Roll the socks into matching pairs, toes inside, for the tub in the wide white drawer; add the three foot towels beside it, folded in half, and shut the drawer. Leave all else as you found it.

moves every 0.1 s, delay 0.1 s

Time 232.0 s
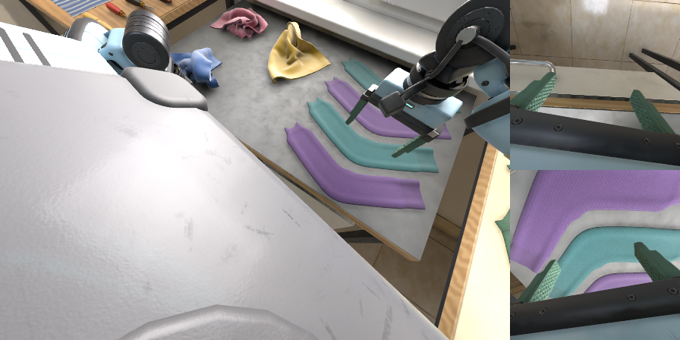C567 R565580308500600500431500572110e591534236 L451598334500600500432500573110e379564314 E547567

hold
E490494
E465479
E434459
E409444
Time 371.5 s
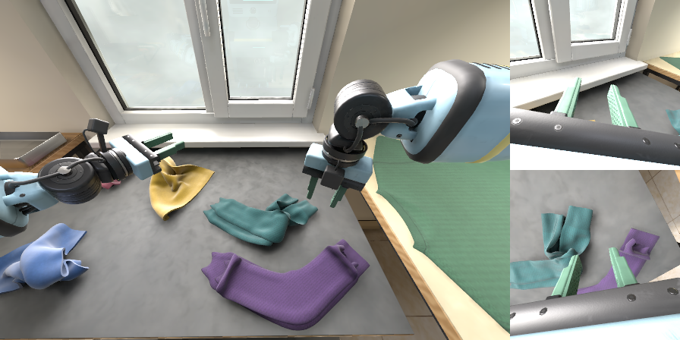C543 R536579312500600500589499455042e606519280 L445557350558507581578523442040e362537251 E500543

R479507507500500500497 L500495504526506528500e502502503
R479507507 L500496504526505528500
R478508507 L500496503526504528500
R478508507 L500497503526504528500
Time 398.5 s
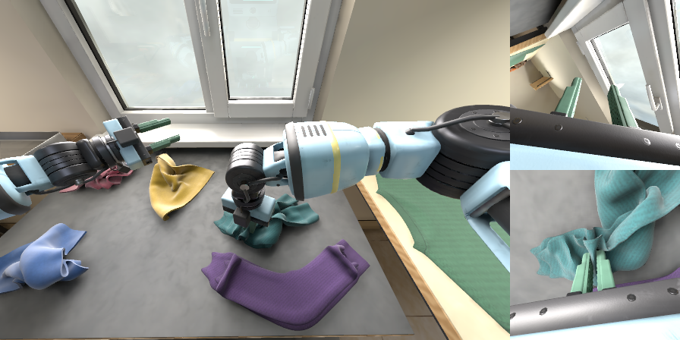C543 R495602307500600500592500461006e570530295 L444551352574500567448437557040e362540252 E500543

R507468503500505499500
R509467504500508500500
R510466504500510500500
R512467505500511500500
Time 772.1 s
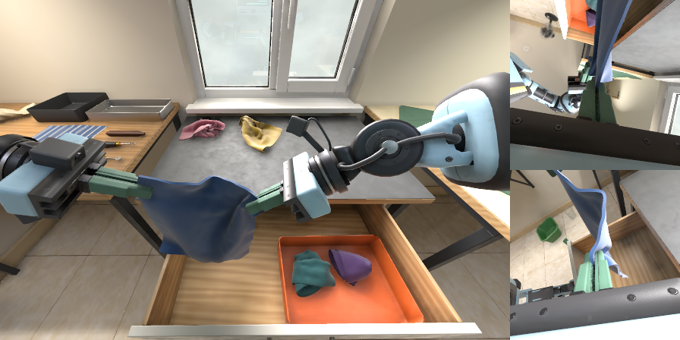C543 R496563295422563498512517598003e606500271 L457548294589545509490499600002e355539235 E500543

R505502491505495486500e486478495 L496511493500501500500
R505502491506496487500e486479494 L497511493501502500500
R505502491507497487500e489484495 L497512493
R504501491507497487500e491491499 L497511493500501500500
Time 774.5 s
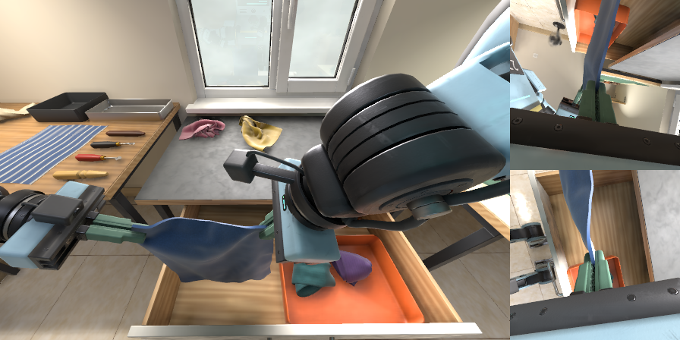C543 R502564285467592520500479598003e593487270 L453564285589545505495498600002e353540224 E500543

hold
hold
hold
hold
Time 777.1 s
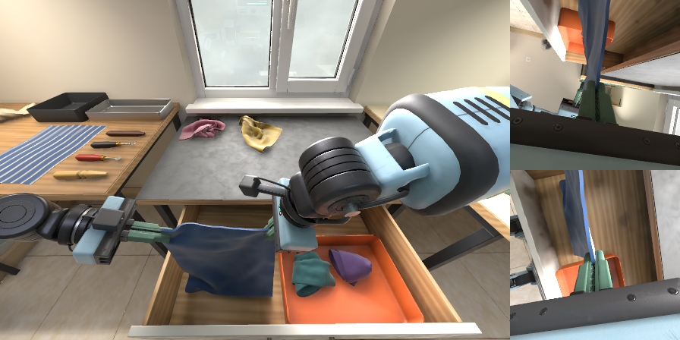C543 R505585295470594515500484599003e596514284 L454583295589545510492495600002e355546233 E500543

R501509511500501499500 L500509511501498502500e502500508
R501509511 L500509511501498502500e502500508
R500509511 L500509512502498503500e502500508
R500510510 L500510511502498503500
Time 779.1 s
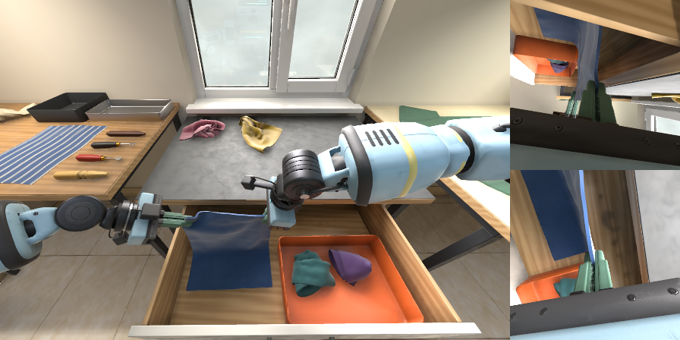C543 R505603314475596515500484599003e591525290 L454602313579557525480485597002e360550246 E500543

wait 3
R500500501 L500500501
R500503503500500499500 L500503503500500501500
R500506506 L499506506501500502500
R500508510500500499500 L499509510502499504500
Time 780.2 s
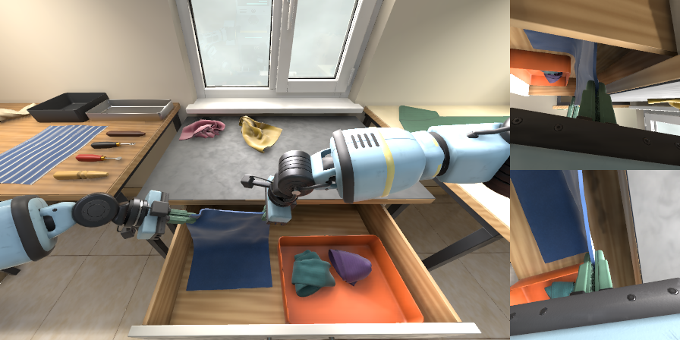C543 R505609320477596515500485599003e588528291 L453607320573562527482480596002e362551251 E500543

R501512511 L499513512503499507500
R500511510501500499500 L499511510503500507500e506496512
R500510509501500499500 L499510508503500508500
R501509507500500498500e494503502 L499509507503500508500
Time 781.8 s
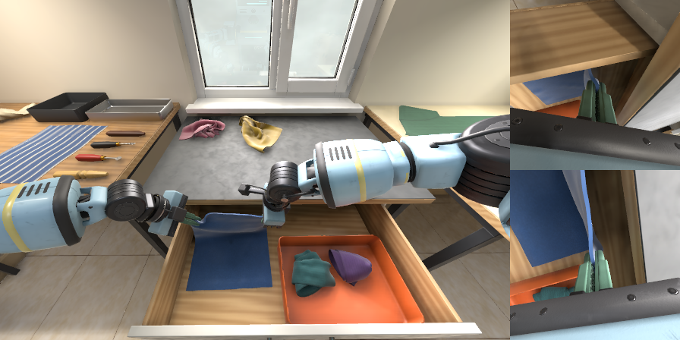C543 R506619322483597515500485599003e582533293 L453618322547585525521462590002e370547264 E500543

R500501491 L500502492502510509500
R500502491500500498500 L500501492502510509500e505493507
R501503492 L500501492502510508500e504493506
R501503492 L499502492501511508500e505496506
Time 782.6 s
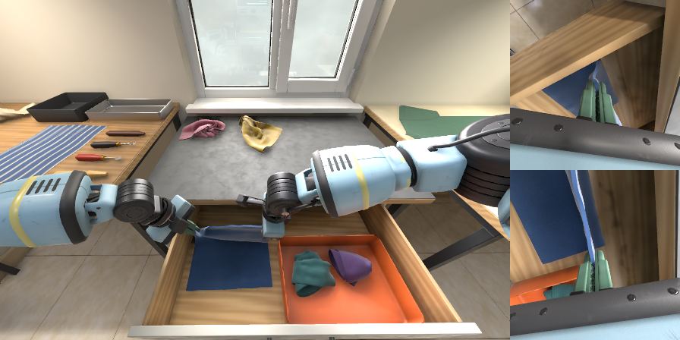C543 R506621315486598514500486599003e581533293 L453620315532594515558468575002e374543269 E500543

R500505493499500500500 L500506493500511507500
R500506493 L500506493500512507500
R501506493499499500500 L500506493500512507500
R501506492 L499506492500511507500
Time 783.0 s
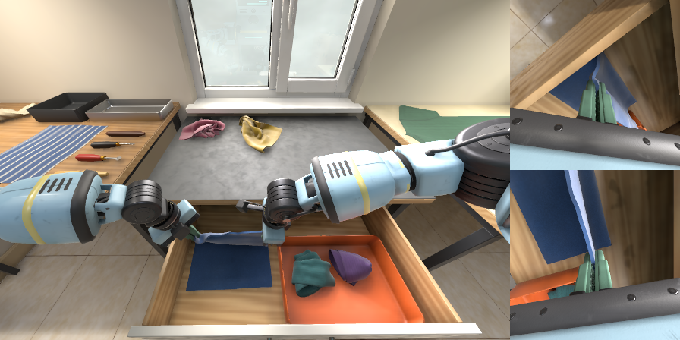C543 R506623312486598513500487599003e582534294 L453622312525596511572474565002e376543271 E500543

R500507492498500500500 L499507492499511507500
R500507492 L500507492499512507500
R501507492 L500507492500511507500
R501507491499500500500 L500507492500511507500
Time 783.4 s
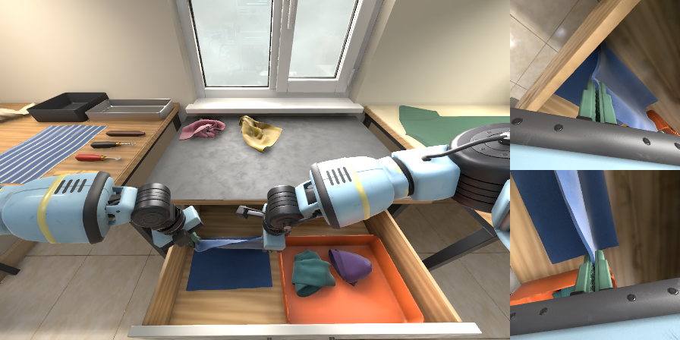C543 R506627308485598511500489599003e582536294 L453626308515599506585484550002e380543275 E500543

R500507491 L499507491499512506500
R500508490498500499500 L499507491499512505500e508496507
R500508489e497502501 L500508489499512505500e507499506
R500508489498500500500e498502500 L500507489499512505500e507501506
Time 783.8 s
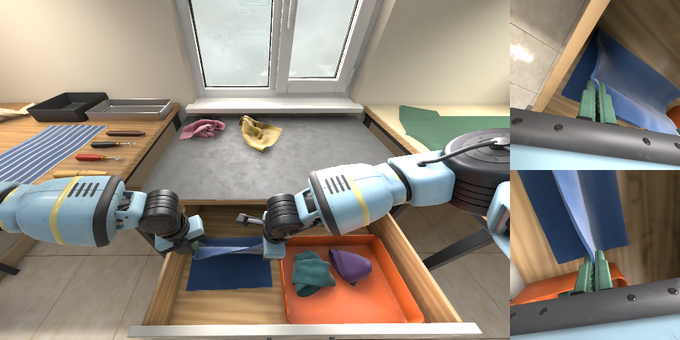C543 R506630304486599509500491600003e581538294 L453628305509600504593490536002e383542277 E500543

R500508488498500500500 L500508488499512505500e506501505
R500508488497500500500 L500508488499512504500e507501505
R500507489 L500508489498510503500
R500506491 L500506491499508503500
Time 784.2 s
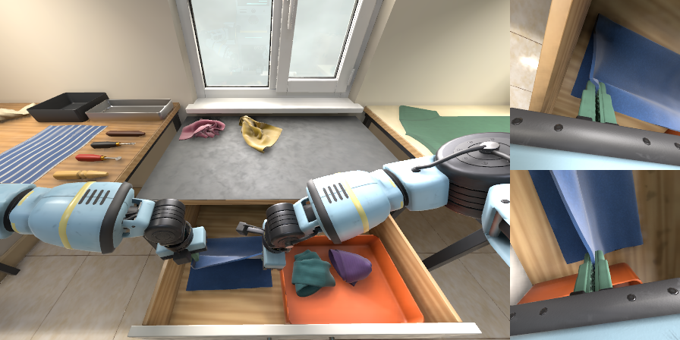C543 R506633299486599506500494600003e581540294 L453633299502600500598498518002e386543280 E500543

R500505494499499500500 L499504494499506502500
R501502497 L499502497
L500501499500501501500
hold
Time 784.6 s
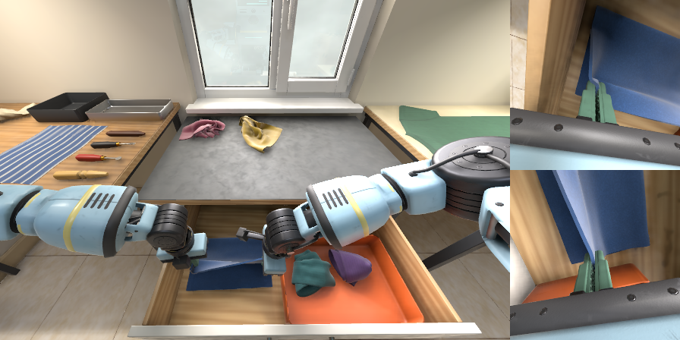C543 R506635297485599505499495600003e581541294 L453634297500600500599500512002e387544280 E500543

hold
R500500500
hold
R500500499501500500500 L499500499
R500501499502500500500 L499500498500501500500
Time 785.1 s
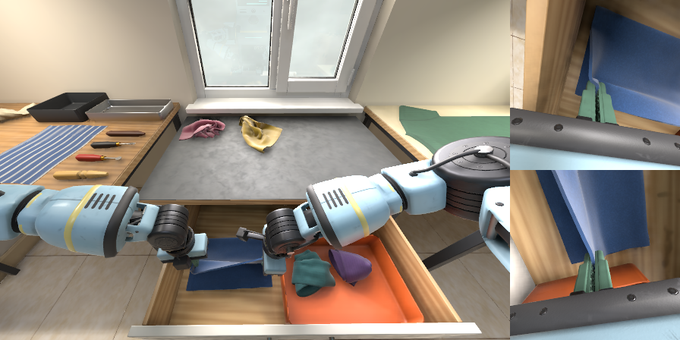C543 R506635297485599506499494600003e581541294 L453634297500600500599500512002e387544280 E500543

R500502497505500500500 L500500496500502500500
R501503495507500499500 L500501494500503500500
R501503494509500499500 L499501493500504500500
R500503494510500499500 L499501493500504500500
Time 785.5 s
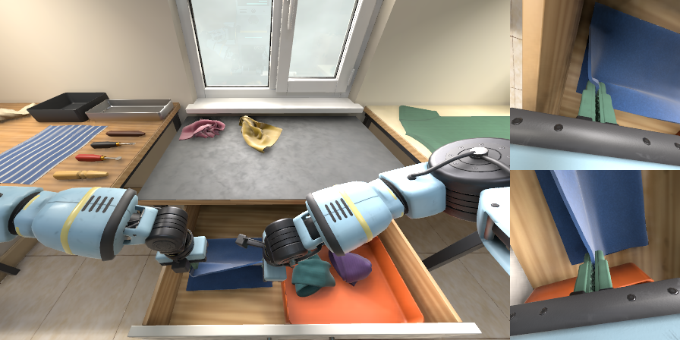C543 R506636296486598514500486599003e580542294 L453634295500600500600500509002e387544280 E500543

R500503495510500500500 L500501493500504501500
R500503495510500500500 L500501493500504501500
R500502496508501500500e494505501 L500501494500503500500
R500501496506501500500 L499501496500502500500
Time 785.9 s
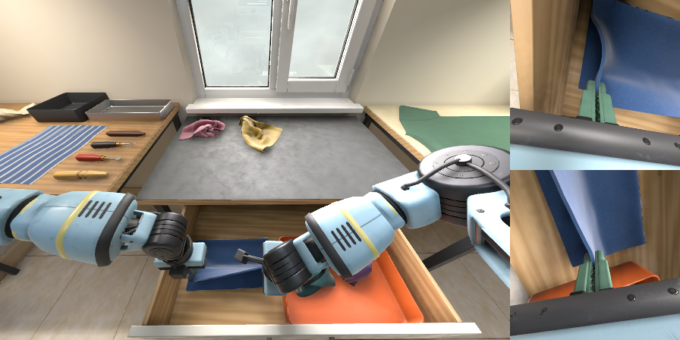C543 R506637293486595528500472596003e578545294 L453634292500600500600500504002e386544280 E500543

hold
L500500499
hold
hold
R500500500501500500537 L500500500500501500527
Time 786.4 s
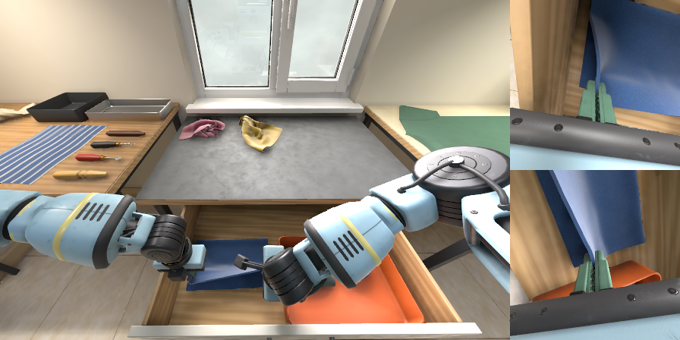C543 R506637292486594532501468595003e577546294 L453634291500600500600500503002e386544280 E500543

hold
L500500500500500500500
hold
hold
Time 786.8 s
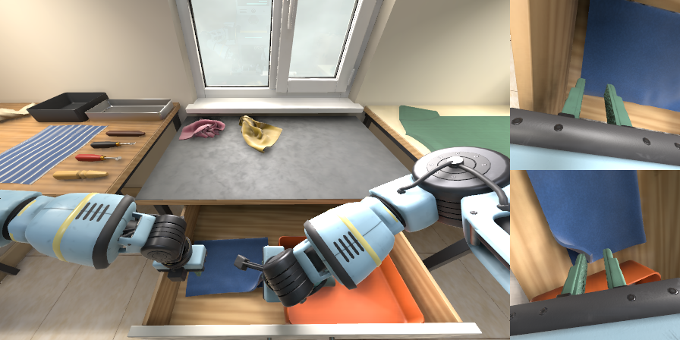C543 R506637292486594532501467595032e577546294 L453634291500600500600500502029e386544280 E500543

hold
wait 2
R500500500499500500493 L500500500500500500479
R500498500 L500497500
R500493501 L500493500500500500497
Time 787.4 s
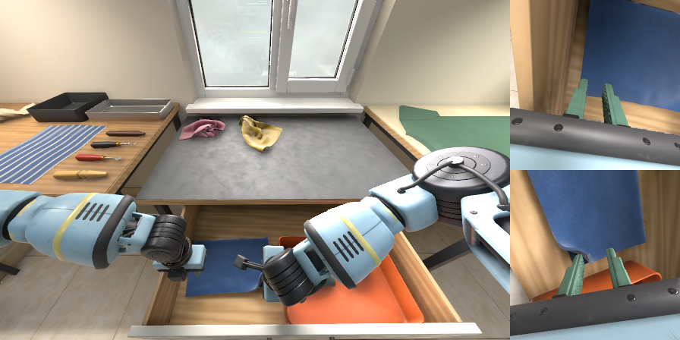C543 R506637292486594532501468595033e577546294 L453634291500600500600500502008e386544279 E500543

R500488500501499499500 L500488500
R500483500501499499508 L500483501500500500519
R500479500 L500479501
R500476500500500501505e504482499 L500477501502499499500
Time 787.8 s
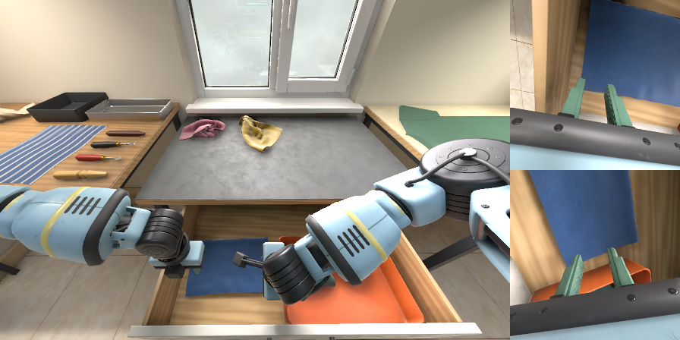C543 R506629293486594532499467594041e578541294 L453627291500600500600500502030e384540278 E500543

R501475501501500502500e507478499 L499476502504497498500
R503475501501499502500e511480497 L499476502505495498504e492486493
R505474502500499502500e515482495 L498477503506495498500e492486492
R507474503500499503503e517482493 L497477504507495497500
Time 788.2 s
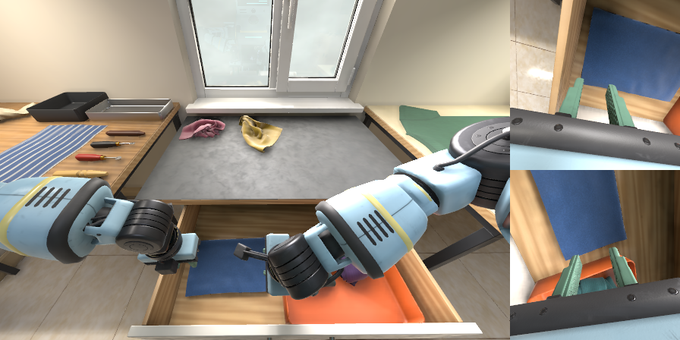C543 R507620293484593533500466594041e581534294 L453617292503600507600497507034e381536276 E500543

R510475504500499503500e521482491 L496477504506494497500
R512474504501499503500e523481490 L495477505506494497500
R515474505501499502500 L494478506506494497500e487493486
R517475506500499502503 L492478506506495497504
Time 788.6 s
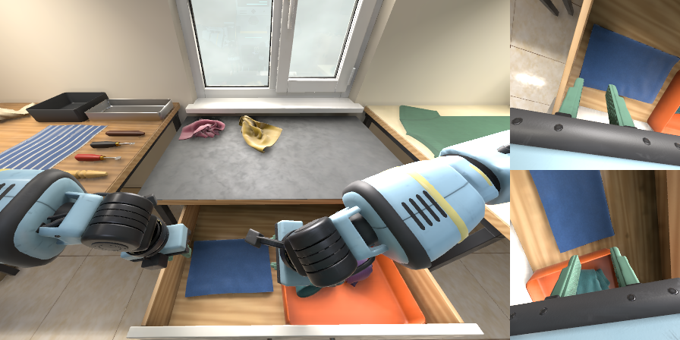C543 R512606294479592534499466594044e593522288 L450605294507598518598490516034e374530269 E500543

R518473508501499503500 L492476508507495497500
R520476506500499503500 L491480506506494498500
R520475507501499502500 L491480507506494498500
R520477507501499502500 L492482506506495497500
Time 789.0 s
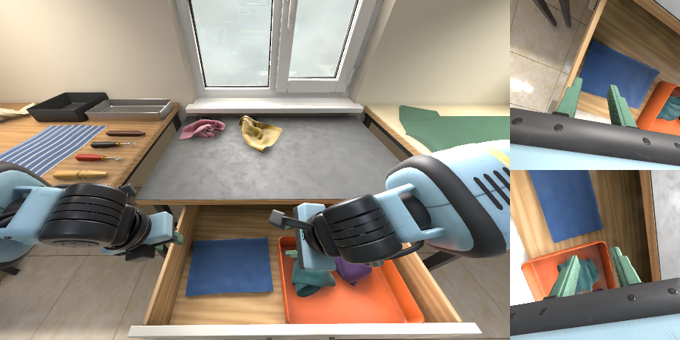C543 R520597298475591534500465594047e603518282 L447598297508596527596485523038e370528264 E500543

R517482506 L493485505505496498500
R513487505500500501503e520505486 L494489504503497499503
R508492504500500501500e515509491 L496494503502499499500
hold
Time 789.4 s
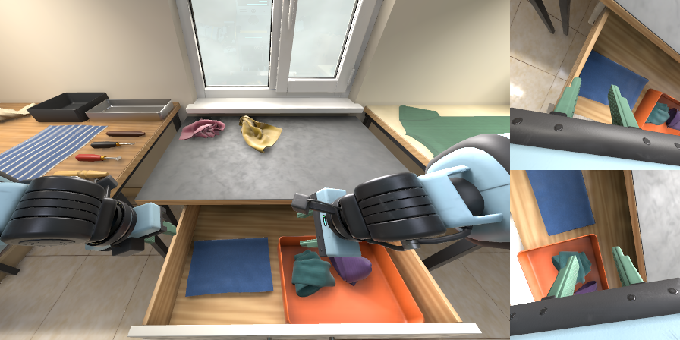C543 R526589300473590535500464593050e614516274 L444592299510594534595481526041e367527258 E500543

hold
hold
R500500500
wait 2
R500497506500502502500
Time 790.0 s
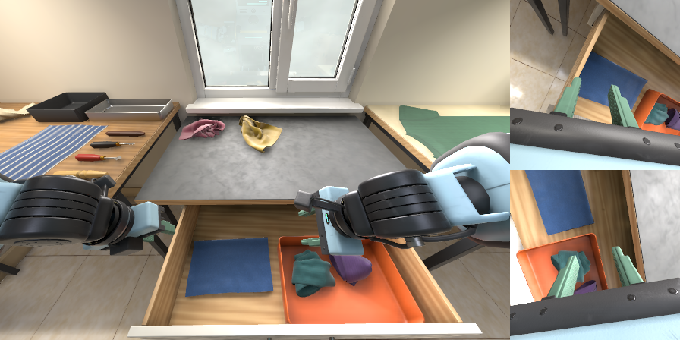C543 R527589300473590535500464593050e616517273 L444591299510593534595480526041e366527257 E500543

R499493513500503505500
R499490520500505508500
R499489526500507510500
R498490532500508512500
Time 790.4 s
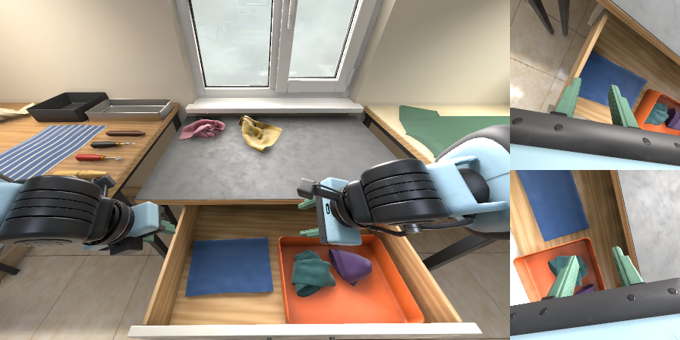C543 R527586307467587536509464593050e618519271 L444591299510593534595480526041e366527257 E500543

R497490536501509513500e504506498
R497491537501509513500
R497493537501509513500
R497495538501509513500
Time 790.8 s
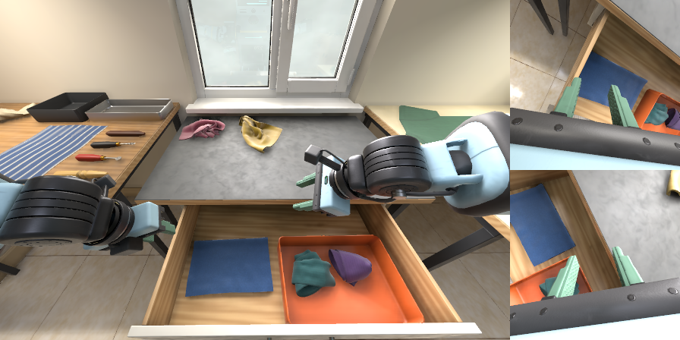C543 R525582321457580541525467591050e619522270 L444592299510593534595480526041e366527257 E500543

R497496538501509514500e497510505
R497497538501509514500
R497498538501509513496
R496501539501509512500
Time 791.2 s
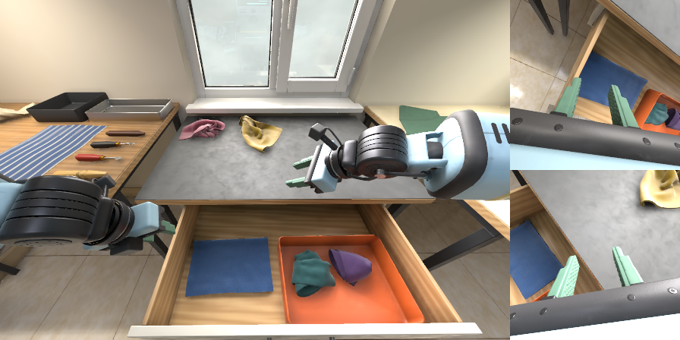C543 R524580339447569549546475585050e618528274 L444591299510593534595480526041e366527257 E500543

R496504540501509512496e490516511
R495508540501509513500e488518512
R495512540501509513500e485520513
R495516541501508512500e482523514
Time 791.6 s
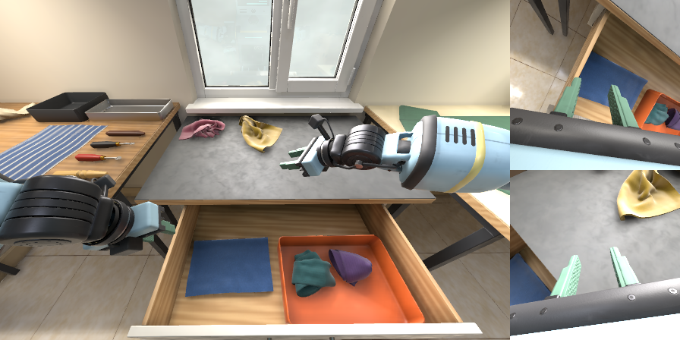C543 R522582355443560556559483579044e614534278 L444591299510593534595480526041e366527257 E500543

R495518541501508512496e480526514
R495520538501508511500e480527512
R495518534501507510500e479525511
R496515526501506508500e481520509
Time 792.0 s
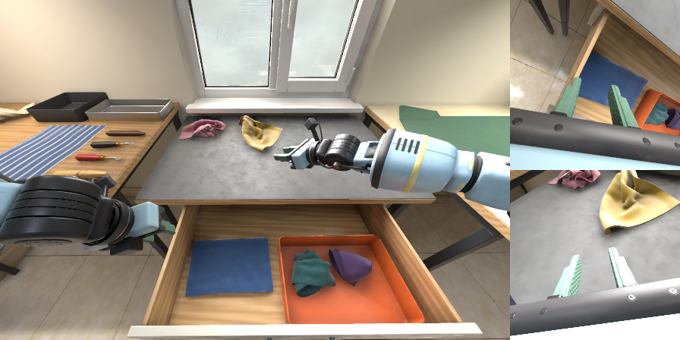C543 R520589372440549564570494571040e605544284 L444591299510593534595481526041e366527257 E500543

R497512519501504505500e485514506
R498506510501502503500e492508503 L500500500
R499502503500501501500e498504500
hold
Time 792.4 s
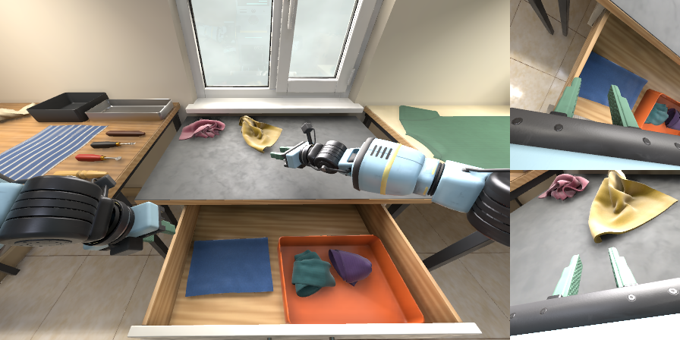C543 R518595381440543568575500566040e599550287 L444591299510593534595481526041e366527257 E500543

hold
R499502502
R496504504500499500497
R494505506500498500500
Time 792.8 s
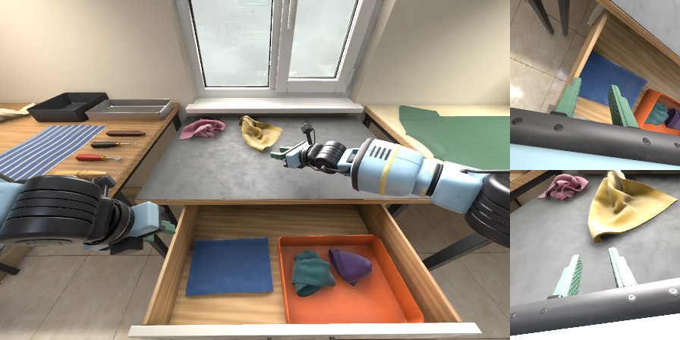C543 R518595381440543568575500566040e598550287 L443591299510593534595480526041e366527257 E500543

R493506507e480475512
R494505508500499500500e473468513
R494506509500498500500
R494507512501498500495
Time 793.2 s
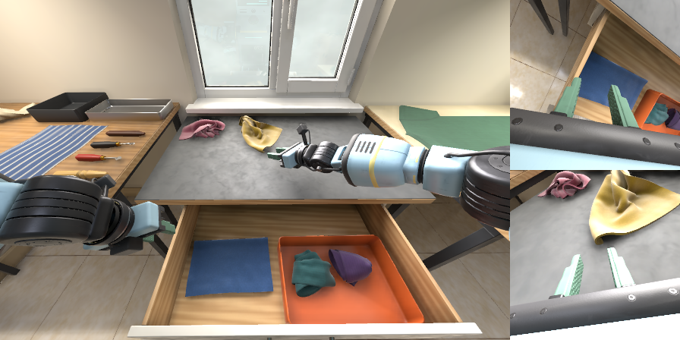C543 R515598385438542566573500568037e586537293 L444591299510593534595481526041e366527257 E500543

R492509512500497500500
R491510512500497500500e471506506
R491507510500498499500e480511504
R495507507e487509502
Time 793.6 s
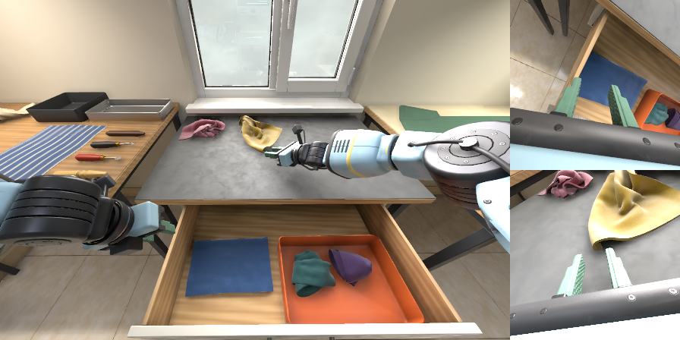C543 R511601389435542564570500571032e575537295 L444591299510593534595481526041e366527257 E500543

R497503504500500500500e493505501
Re498503500
hold
R501500500500500500500
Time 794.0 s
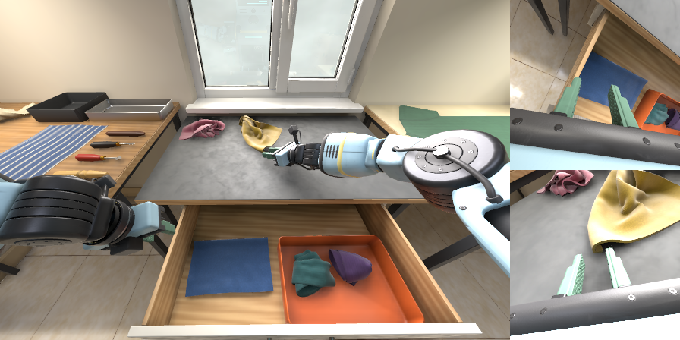C543 R510603391435543563570500572032e572540295 L444591299510593534595480526041e366527257 E500543

hold
hold
R499500502
R498501503499500499500
